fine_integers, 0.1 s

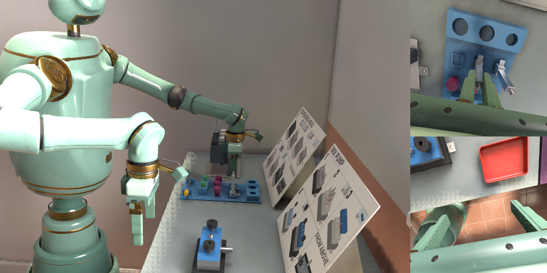R 367 -436 954, 0 0 -100, 0 -100 0, 110. L 555 153 859, 0 -1 -100, 0 -100 1, 13. Base. Camera 562 -1246 1404, -8 96 -28, 100 9 2
36681,-43588,95446,31399,32,-2,11000,55476,15312,85906,31324,-7,1,1292,0,0,0

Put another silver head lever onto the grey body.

36679,-43576,95454,31397,32,6,11000,55480,15333,88154,31312,-9,22,8,-1,-25,-4
